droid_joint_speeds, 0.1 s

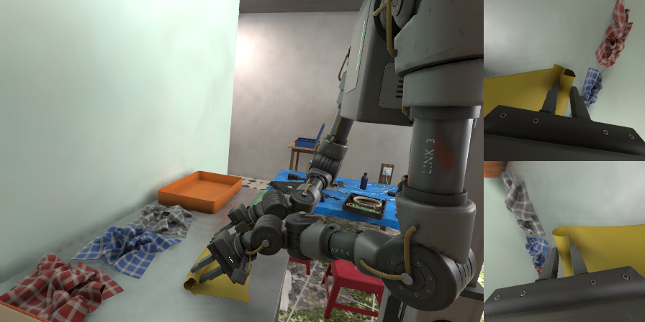R joints 10 10 -77 83 54 -45 -65, 440 -48 31, 76 6 -65, -65 -5 -76, 23. L joints -11 3 -38 93 41 -31 -87, 427 138 31, 76 6 -65, 65 5 76, 23. Torso joints 915. Base. Camera 201 670 452, 25 -94 -21, -96 -27 8

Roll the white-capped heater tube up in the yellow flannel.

[-0.04, -0.05, -0.08, -0.24, 0.11, 0.38, 0.10, 0.82, -0.02, 0.02, -0.04, -0.16, -0.03, 0.40, 0.16, 0.82, 0.000, 0.000, 0.000, 0.00]
